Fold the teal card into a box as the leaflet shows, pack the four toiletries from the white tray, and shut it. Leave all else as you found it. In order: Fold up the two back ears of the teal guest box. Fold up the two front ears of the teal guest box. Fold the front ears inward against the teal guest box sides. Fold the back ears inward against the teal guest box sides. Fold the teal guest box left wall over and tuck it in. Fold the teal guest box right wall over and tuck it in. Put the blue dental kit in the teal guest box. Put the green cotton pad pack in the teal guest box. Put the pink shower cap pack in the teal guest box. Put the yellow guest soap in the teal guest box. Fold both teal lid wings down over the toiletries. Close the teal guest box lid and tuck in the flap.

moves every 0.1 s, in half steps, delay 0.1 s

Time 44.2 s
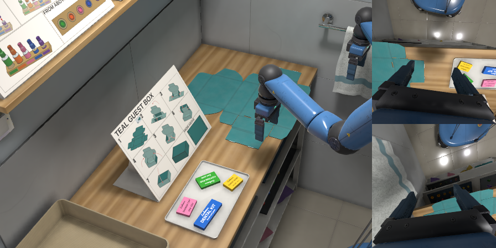C542 R649788633500600500443500418094e682753564 L557795562500600500443500418094e602744496

hold
R483504491
R455514477
R427524460
R405532449
R391534443
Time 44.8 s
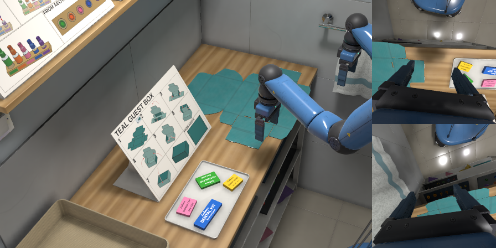C542 R638792627501600500443500418094e680753563 L557795562500600500443500418094e602744496

R388536440
R403532449
R423524460
R451514474
R481506489
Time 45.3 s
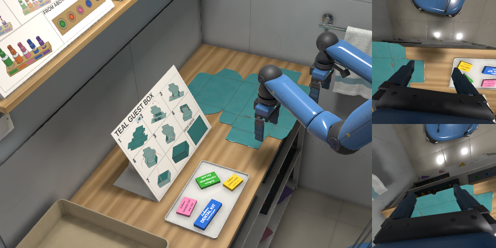C542 R612800614501600500443501418094e673752563 L557795562500600500443500418094e602744496

hold
hold
hold
hold
B501499500
B505495502
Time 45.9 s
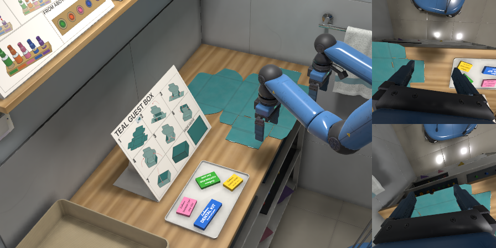C542 R611800613500600500443500418094e672752563 L557795562500600500443500418094e602744496

B509490504
B514485505
B518480506
B522476508
B525472510
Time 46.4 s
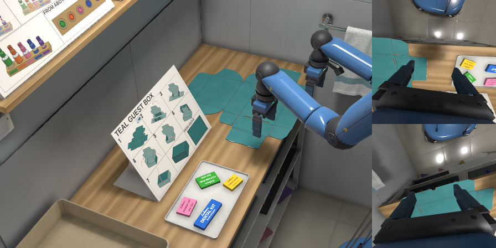C542 R608800620500600500445500417094e670752571 L555795568500600500444500417094e601744504

B529469511
B531467511
B533465512
B535463513
B536462513
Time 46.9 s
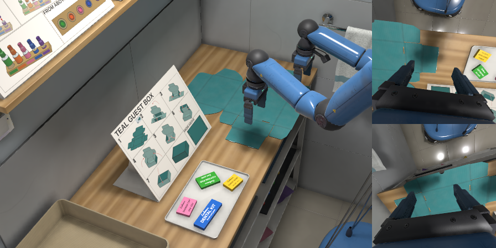C542 R600800641500600500448500415094e663752594 L548795587500600500448500415094e597744524

B535462513
B535462513
B534464513
R500498498 B532466512
B530468511
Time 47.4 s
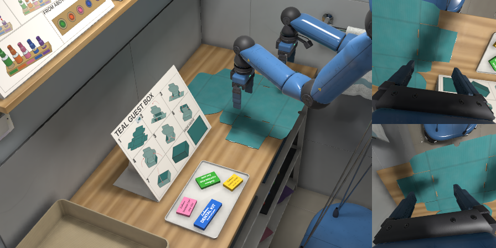C542 R589800663500600500452500412094e654752621 L540795607500600500452500412094e591744548

B527471510
B523475509
B520478507
B516482505
B511487504
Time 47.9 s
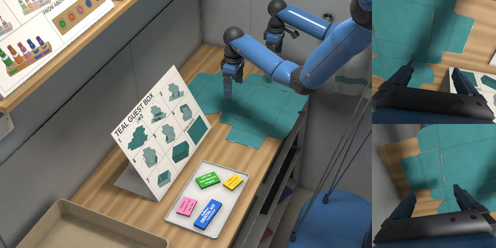C542 R578801683500600500456500410094e646752641 L532795624500600500455500410094e586744565

B507493503
hold
hold
hold
hold
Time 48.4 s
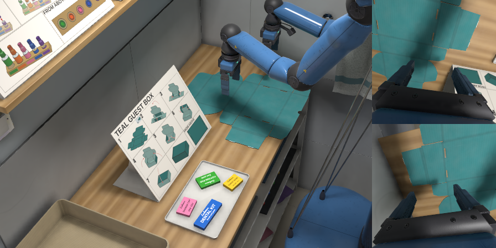C542 R576801687500600500456500410094e644752646 L530795628500600500456500410094e585744570

hold
hold
hold
hold
hold
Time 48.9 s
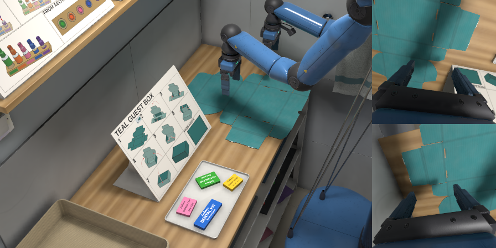C542 R576800687500600500456500410094e644752646 L530795628500600500456500410094e585744570

R492512515509500497460 L490516474498500502460
R483526534515502492460 L478534448495500503460
R474542551522504487460 L466552422493500503460
R471554558526502488500 L457566410491500503500
R477568545522502491460 L462580419491500503500
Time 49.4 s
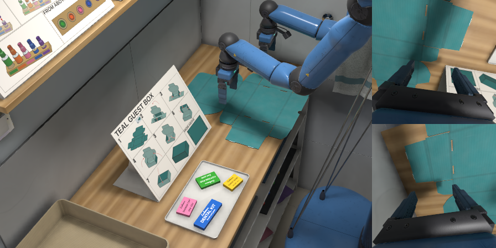C542 R573806693506599510455512411081e639751648 L526802617498600497456497410094e585745565

R486574526515502494460 L473586439493500503460
R494566511509500497460 L487580468497500504460
R499550504502500500462 L498566490499500504460
R502526500500500502500 L500538498500502502461
hold
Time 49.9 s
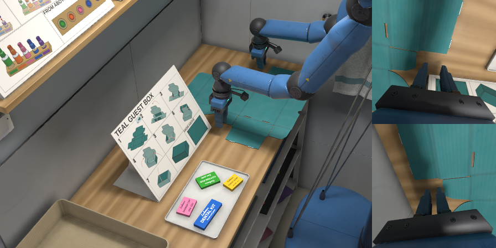C542 R569824700512597521456524414009e631748651 L519823604497600493456492410025e583746561

R500500498
hold
hold
hold
R498518500500498500500 L502498502500498500500
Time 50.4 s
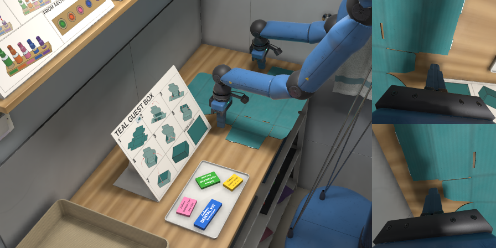C542 R569825700511597521456524414000e631748651 L519825604496600493456492411000e583746562

R496536497 L502498502498496500500
R496536497
R495526495 L500500500500500500500
R489514482
R481504467500498500500
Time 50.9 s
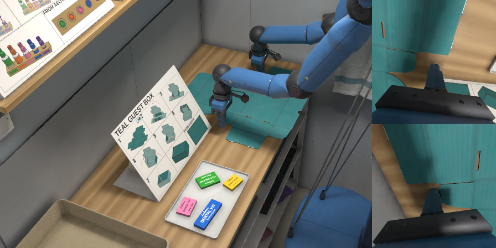C542 R568832699511597521456524413000e628746652 L519825604496600492457491410000e583745562

R476504460
R478504462498498502500
R486500476498498502500 L496500499
R495494491
R502482502
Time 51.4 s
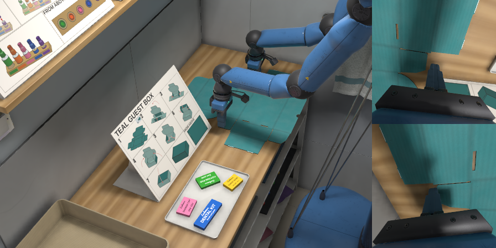C542 R564832692511597522458524413000e626746650 L519825604496600492457491410000e583746562

R505472509498500502500
R500470510485500508500
R496474510474500512500
R495484505480500509500
hold
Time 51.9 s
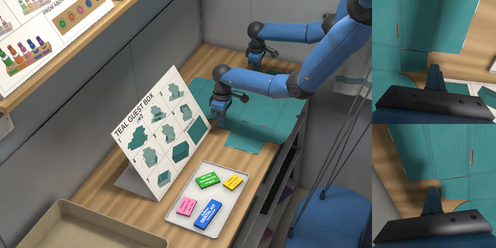C542 R563825693505599511457513411000e629747651 L519824604496600492457491410000e583745562

hold
hold
R501518496498498500500 L506520499
R501536496 L510538500500498500500
R500536498 L508536501
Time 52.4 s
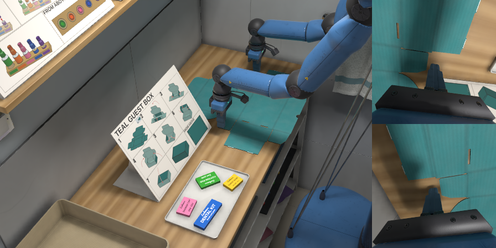C542 R563826693504600508457509410000e629747652 L519826604496600492457491410000e583745562

R498526498 L501524504
R497514493 L501514506
R497504491 L503504507
R495502491 L505504509
R495502491 L505502509
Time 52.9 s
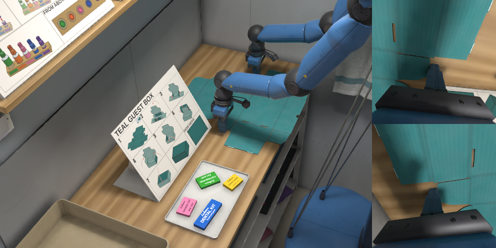C542 R563832692504600508457509410000e626745653 L520832605496600492458491410000e581744564

R497496493 L505496509
R497490495 L505490509
R497482493 L505480509
R498476490 L507474509
R496472485 L508472511
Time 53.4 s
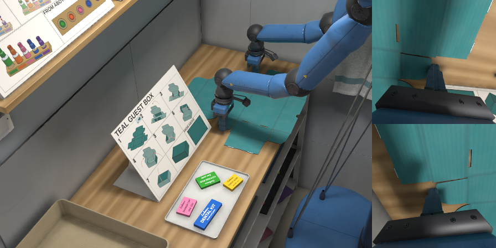C542 R562830692504600508457509410000e627746652 L521830606496599491458490410000e582745564

R493468483 L508470515
R491468480 L509468520
R491476482 L507474519504500499500
R501500504493500503500 L498498498509500497500
R510526524487500506500 L490526476513500494500
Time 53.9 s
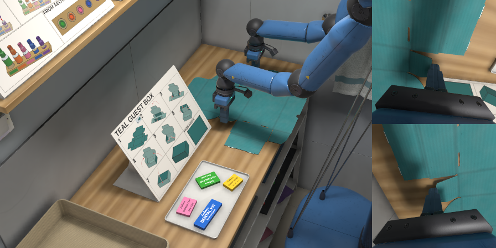C542 R561822688504600508458509410000e629747650 L522822608496600491458491410000e584746563

R510546524485502508500 L490548476515500492500
R504552511485502508500 L493552491517500493500
R498532498483500507500 L501532504517500493500
R495504491482500509500 L507504509517500493500
R494484487482500511500 L508484513517500493500
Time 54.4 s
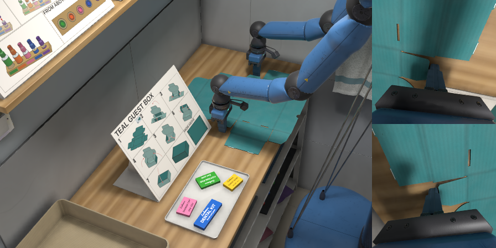C542 R562832692499600494457494410000e627745656 L521832605503600505458506410000e581745560

R494476485480500509500 L506476513519500493500
R493470481480500509500 L509470518520500491500
R490470476483500507500 L511470522517500493500
R488474472489500504500 L514472528511500494500
R486478470493500503500 L514478530507500497500
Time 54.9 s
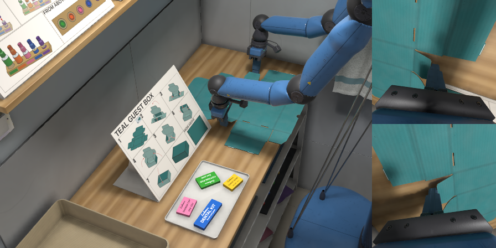C542 R561826689490597479458477412000e629746657 L522826608510597521459523412000e583747557

R491488478 L509488522
hold
hold
hold
R493494483502500498500 L509494518498500500500
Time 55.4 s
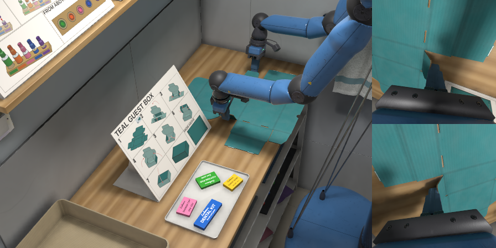C542 R559822684488596475459472413000e630746656 L525822613511596525459527413000e584747557

R485488467507500497500 L517488533493500503500
R482488459513500494500 L518486539489500506500
R482492459515500492500 L520492540485500508500
R482500459517500493500 L520500542481500507500
R482510461519500493500 L518508541481500507500
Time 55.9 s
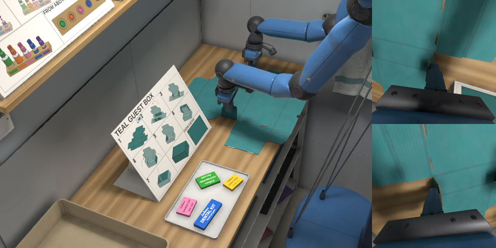C542 R554820675493599485458483411000e629747651 L529820622507599515458516411000e585746562

R481518463517500493500 L517518537485500508500
R485524467513500494500 L515524533487500508500
R488528476509500495500 L512528524489500504500
R491530482507500495500 L507530517491500503500
R494532487 L506532513
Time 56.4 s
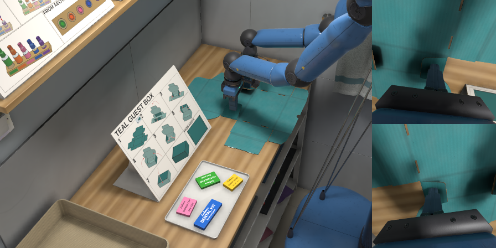C542 R551825667499600498457497410000e625746646 L533825630501600502458502409000e583742573

R497530491502500500500 L505530509
R499518496 L501518504
hold
hold
R501506496 L502506500
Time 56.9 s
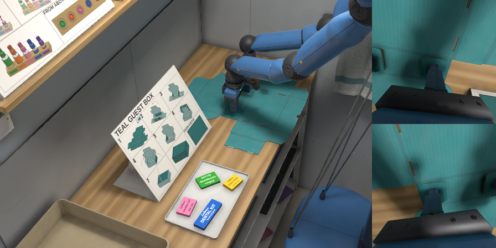C542 R550830665500600501457500410000e622745646 L534830632500600500458500409000e580738577

R504484499 L503484496
R512456502 L505456491500500500500
R525434506 L512434478
R544432505502500500500 L524432461
R576448506504500499500 L544448436496500501500
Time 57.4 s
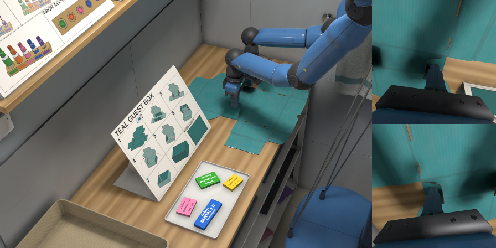C542 R553820666500600500457500410000e628748644 L535820629500600500458500409000e586743571

R604466508505500497500 L562466414493500503500
R620482510505500495500 L570482404493500503500
R622494511505500495500 L572494402494500501500
R621506513505500497500 L570504400494500501500
R621514515505500497500 L569514397494500501500
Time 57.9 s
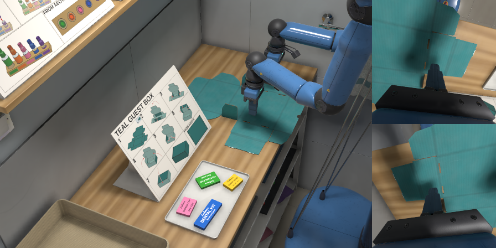C542 R582814668502600504457505410000e653754638 L552814605497600496458495409000e604753550

R617522514505500497500 L566522401496500501500
R605528512504500499500 L558528410496500501500
R576540508 L541540433
R543546507 L522546461
R517530505 L508530485
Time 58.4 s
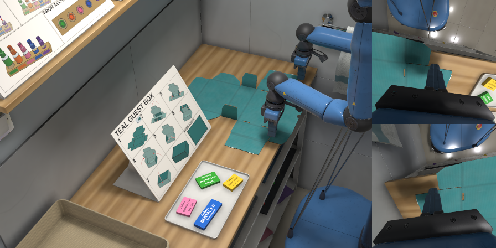C542 R608822671503600507457508410000e674754628 L566822583496600493458492410000e622754530

R504510503 L500510498
hold
hold
hold
hold
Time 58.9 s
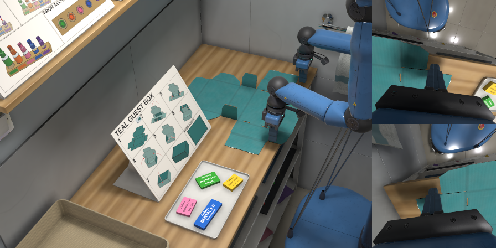C542 R610825671504600507457508410000e675753627 L567825582496600492458491410000e623754529

hold
R500498500 L500498500
hold
R500500500
hold
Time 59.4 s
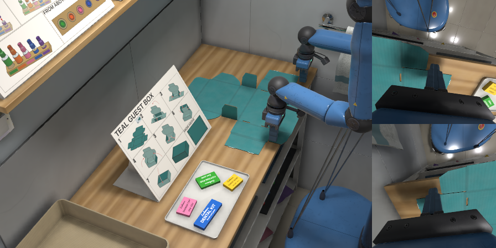C542 R610824671504600507457508410000e676753627 L567824582496600492458491410000e623754529

hold
R503522496500500498500 L504520501
R503542494502500498500 L508538501500502500500
R501538496 L506538501
R501526496 L502526502
R499514496 L503512505
